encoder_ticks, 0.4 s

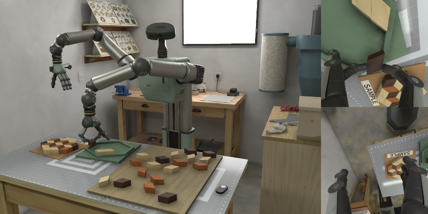R joints -10 137 2 93 -74 45 15, 445 -533 1274, 0 0 -100, 0 100 0, 126, tips 0 -75 145, 23 74 147, 0 74 147, -23 74 147. L joints 106 -19 -125 59 -61 32 -24, 564 -127 1023, 0 0 -100, 96 -27 0, 29, tips 0 25 129, 23 -88 141, 0 -22 131, -23 -90 139. Torso joints 835. Base. Camera 1565 1071 1570, -79 -57 -23, -58 81 -2
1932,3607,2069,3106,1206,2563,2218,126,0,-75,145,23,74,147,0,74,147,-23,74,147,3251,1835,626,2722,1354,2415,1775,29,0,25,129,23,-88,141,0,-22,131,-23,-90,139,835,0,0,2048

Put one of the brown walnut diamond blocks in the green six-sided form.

1933,3607,2069,3106,1206,2563,2218,126,0,-75,145,23,74,147,0,74,147,-23,74,147,3211,1837,647,2697,1329,2380,1747,15,0,22,128,23,-92,137,0,-18,129,-23,-92,138,835,0,0,2048
